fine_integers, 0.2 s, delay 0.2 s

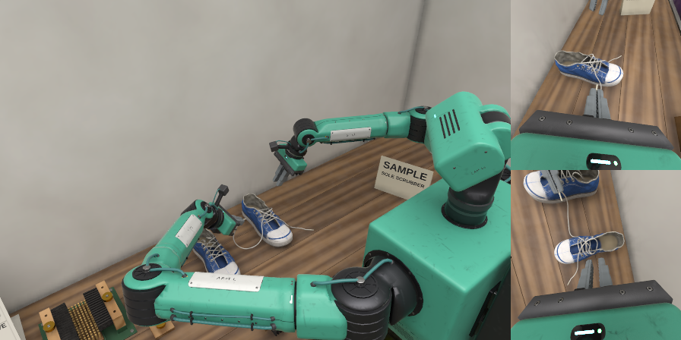R 684 -45 206, 25 34 -91, 97 -7 24, 11. L 649 143 151, 15 -75 -64, -99 -9 -12, 1. Base. Camera -200 650 1073, 67 -46 -59, -58 -81 -3
68379,-4541,20635,-21562,-20893,-6466,1145,64868,14272,15141,17831,-17195,9480,127,0,0,0

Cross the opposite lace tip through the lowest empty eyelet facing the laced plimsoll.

72367,-2328,12848,-20668,-20490,-4394,428,69200,8451,10966,18704,-17756,9716,0,-4,-1,-2
